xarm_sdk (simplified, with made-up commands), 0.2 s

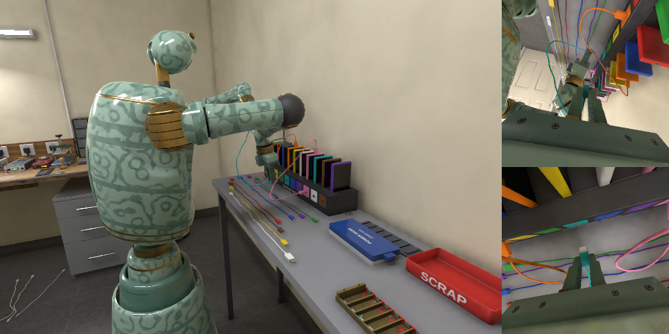R 481 23 55, 20 4 -98, 0 -100 -4, 15. L 479 163 260, 1 -74 -68, 100 0 1, 11. Base. Camera 35 -956 406, 33 91 -26, 93 -35 -4
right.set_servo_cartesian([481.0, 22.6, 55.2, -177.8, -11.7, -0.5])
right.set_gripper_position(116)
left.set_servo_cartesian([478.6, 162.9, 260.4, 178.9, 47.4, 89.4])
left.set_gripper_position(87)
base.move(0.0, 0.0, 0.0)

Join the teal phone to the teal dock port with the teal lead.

right.set_servo_cartesian([501.6, 22.6, 52.9, -177.7, -12.1, -0.3])
right.set_gripper_position(0)
left.set_servo_cartesian([479.3, 162.8, 260.3, 178.9, 47.7, 89.3])
left.set_gripper_position(0)
base.move(0.1, 0.0, 0.0)
